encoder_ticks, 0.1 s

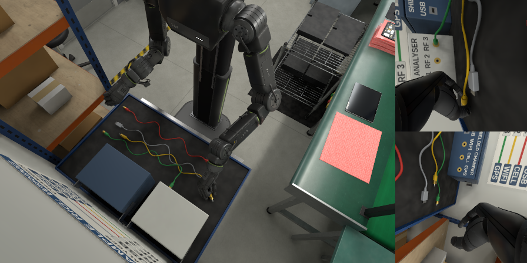R joints -1 -1 -27 124 -45 -76 -27, 471 -158 135, 35 -74 -57, 91 42 0, 13, tips 13 22 105, 13 57 106, 5 37 63, -8 34 56, -18 33 50. L joints 1 34 -8 97 2 -44 -20, 534 396 11, 34 62 -71, -88 47 0, 13, tips 12 -21 104, 13 -57 105, 6 -37 62, -8 -34 55, -18 -33 50. Torso joints 916. Base. Camera 718 435 958, -37 -23 -90, -57 82 3
2042,2038,1738,3457,1537,1178,1743,13,13,22,105,13,57,106,5,37,63,-8,34,56,-18,33,50,2057,2431,1956,3151,2074,1553,1818,13,12,-21,104,13,-57,105,6,-37,62,-8,-34,55,-18,-33,50,916,0,0,2048

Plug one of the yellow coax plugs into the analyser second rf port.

2043,2038,1738,3455,1537,1177,1743,13,13,22,105,12,57,105,6,37,63,-8,34,56,-18,32,50,2057,2431,1956,3149,2074,1555,1818,10,13,-24,104,13,-54,105,6,-37,62,-8,-34,54,-17,-33,50,916,0,0,2048
